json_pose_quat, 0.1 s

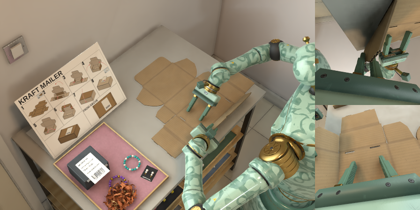R 506 59 18, 9 71 -70, 99 -12 0, 60. L 392 108 64, 9 -89 -45, 91 -11 41, 14. Base. Camera 52 969 1463, 34 -48 -81, -81 -59 0
{"right": {"position": [0.506, 0.059, 0.018], "rotation": [0.257, -0.690, -0.611, -0.291], "gripper": 0.060}, "left": {"position": [0.392, 0.108, 0.064], "rotation": [0.461, 0.703, 0.480, -0.249], "gripper": 0.014}, "base": [0.000, 0.000, 0.000]}

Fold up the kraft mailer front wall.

{"right": {"position": [0.506, 0.058, 0.011], "rotation": [0.254, -0.693, -0.612, -0.285]}, "left": {"position": [0.398, 0.108, 0.061], "rotation": [0.471, 0.711, 0.467, -0.235]}}
